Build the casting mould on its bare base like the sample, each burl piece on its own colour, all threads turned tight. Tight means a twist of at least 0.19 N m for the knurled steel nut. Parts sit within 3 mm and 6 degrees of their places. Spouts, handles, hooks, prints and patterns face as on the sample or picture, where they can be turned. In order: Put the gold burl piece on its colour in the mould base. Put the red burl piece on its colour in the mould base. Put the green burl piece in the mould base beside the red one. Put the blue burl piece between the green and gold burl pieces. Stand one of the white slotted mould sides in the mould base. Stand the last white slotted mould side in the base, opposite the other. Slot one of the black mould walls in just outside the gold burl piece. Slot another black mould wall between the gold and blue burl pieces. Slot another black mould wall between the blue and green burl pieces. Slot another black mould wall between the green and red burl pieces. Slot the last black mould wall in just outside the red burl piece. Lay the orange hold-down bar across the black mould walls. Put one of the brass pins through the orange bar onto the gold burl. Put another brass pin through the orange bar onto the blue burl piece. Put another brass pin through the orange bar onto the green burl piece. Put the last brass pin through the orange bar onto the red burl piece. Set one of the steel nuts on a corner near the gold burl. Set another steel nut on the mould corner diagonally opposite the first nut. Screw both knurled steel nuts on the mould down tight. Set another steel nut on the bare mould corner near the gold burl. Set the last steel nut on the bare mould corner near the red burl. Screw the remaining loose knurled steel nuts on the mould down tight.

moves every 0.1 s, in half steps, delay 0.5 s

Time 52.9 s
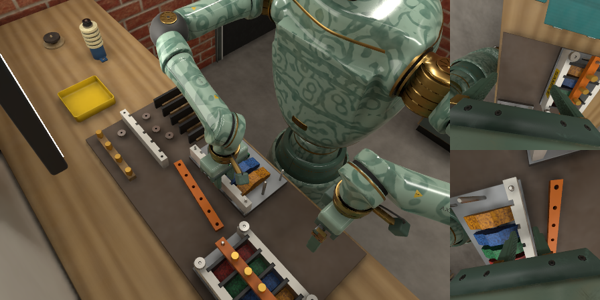C555 R505684351500600499424500435033e471617416 L561664311500600500423500436110e630613293

R440502543500592500500
R439504540500592500500
R441508542500592500500
R440508543501594498500
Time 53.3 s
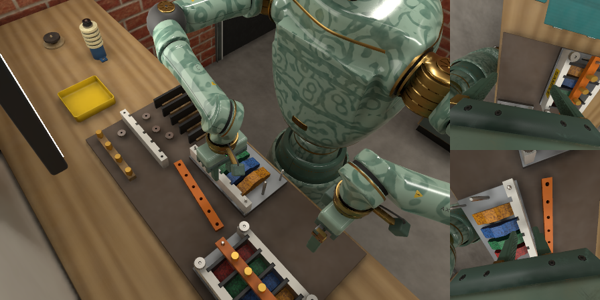C555 R503674353500600499417500445033e470612418 L561664311500600500423500436110e630613293

R440506543502594501500
R440508543502594501500
R441506542500592500500
R440508543500592500500
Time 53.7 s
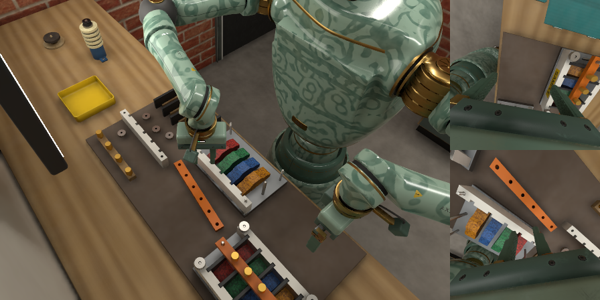C555 R490674361500600499400500507033e463614430 L561664311500600500423500436110e630613293

R440506543500592500500
R440506543500594500500
R438506542502594501500
R439508540502592501500
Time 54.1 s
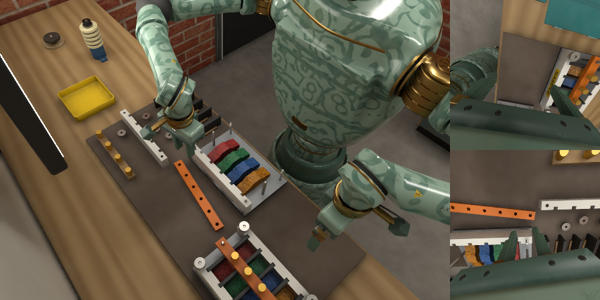C555 R477675370500600499428501569033e459618441 L561664311500600500423500436110e630613293

R441506542500592500500
R445506540500586500500
R452506535500574500500
R462504526500558500500
